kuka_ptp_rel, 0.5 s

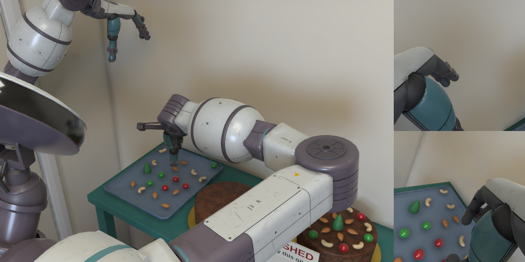R joints 126 23 -98 104 61 -59 58, 732 146 981, 3 3 -100, 83 55 4, 33, tips 23 18 144, 25 90 135, 8 55 93. L joints 103 47 -27 101 56 -98 22, 790 345 1289, 22 -1 -98, -97 12 -22, 119, tips 22 14 152, 30 -130 154, 6 -130 154. Torso joints 404. Camera -131 -520 1726, 71 48 -52, 55 -84 -2

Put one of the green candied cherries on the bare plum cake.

R: PTP_REL {A1 -2.45, A2 -5.41, A3 -1.20, A4 -4.65, A5 -4.51, A6 -1.48, A7 6.23}
R: GRIP(22.0)
R: SET_thumb({thumb_x 0.2, thumb_y 3.0, thumb_z -1.1})
R: SET_index({index_x 0.7, index_y -2.7, index_z -0.3})
R: SET_middle({middle_x 0.0, middle_y 0.4, middle_z -1.5})
L: PTP_REL {A1 -0.16, A2 0.02, A3 -0.01, A4 0.03, A5 -0.02, A6 0.09, A7 0.01}
SET_torso({t1 1.0})
